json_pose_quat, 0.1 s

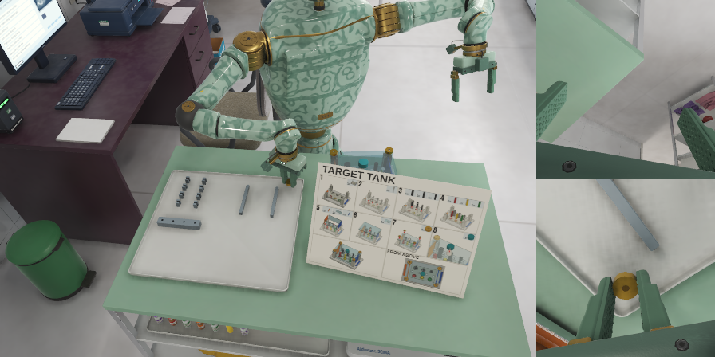R 414 -228 42, 1 1 -100, -78 -62 -1, 22. L 428 378 231, 38 0 -92, 0 100 0, 110. Base. Camera 1312 -477 1056, -67 13 -73, 28 96 -8
{"right": {"position": [0.414, -0.228, 0.042], "rotation": [0.007, -0.901, 0.433, 0.000], "gripper": 0.022}, "left": {"position": [0.428, 0.378, 0.231], "rotation": [0.196, -0.002, 0.981, -0.002], "gripper": 0.110}, "base": [0.000, 0.000, 0.000]}

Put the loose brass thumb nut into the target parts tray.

{"right": {"position": [0.414, -0.228, 0.031], "rotation": [0.008, -0.900, 0.435, -0.001], "gripper": 0.000}}
